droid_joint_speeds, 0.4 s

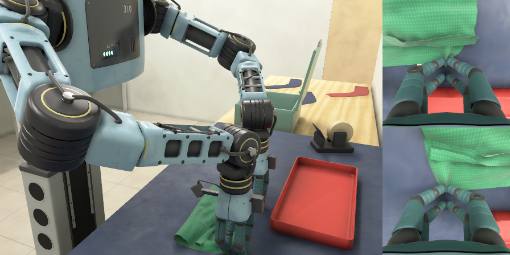R joints 61 34 -88 90 63 -75 -31, 469 -132 16, 5 0 -100, 0 100 0, 0, tips 19 -8 131, 19 8 131, -19 7 131, -19 -7 131. L joints 67 22 -96 86 66 -73 -22, 458 56 16, 5 0 -100, 0 100 0, 0, tips 19 7 131, 19 -8 131, -19 -9 131, -19 7 131. Torso joints 810. Base. Camera 623 -688 485, -39 85 -35, 91 42 1

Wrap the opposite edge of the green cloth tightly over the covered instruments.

[0.00, 0.00, 0.00, 0.00, 0.00, 0.00, 0.00, 1.00, 0.000, -0.005, -0.003, 0.000, -0.010, 0.000, 0.000, -0.012, 0.000, 0.000, 0.012, 0.000, 0.00, 0.00, 0.00, 0.00, 0.00, 0.00, 0.00, 0.99, 0.000, 0.008, 0.000, 0.000, -0.007, 0.004, 0.000, 0.010, 0.000, 0.000, -0.013, 0.001, 0.000, 0.000, 0.000, 0.000]
